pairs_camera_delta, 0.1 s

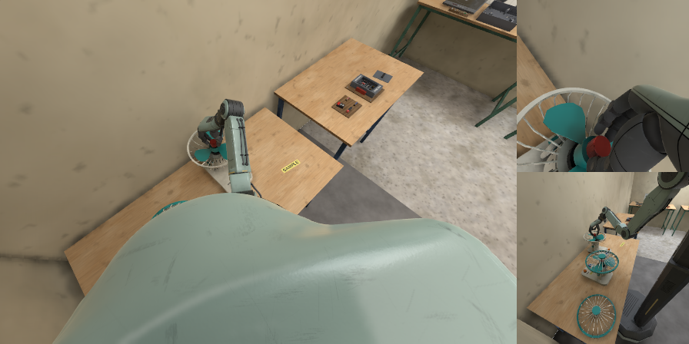R -212 -142 912, 1 46 89, -91 -36 19, 34, tips 19 30 149, 31 83 150, 8 83 150, -13 48 80. Base. Camera 975, 0 -46 -89

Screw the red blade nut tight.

position x=+0 y=-1 z=+0 rotation rx=-0.5 ry=-9.0 rz=-17.3 grip=-1 thumb thumb_x=+0 thumb_y=+0 thumb_z=+0 index index_x=+0 index_y=+0 index_z=+0 middle middle_x=+0 middle_y=-1 middle_z=+0 ring ring_x=+0 ring_y=+0 ring_z=+0 | base forward=+0 left=+0 turn_left=+0.0
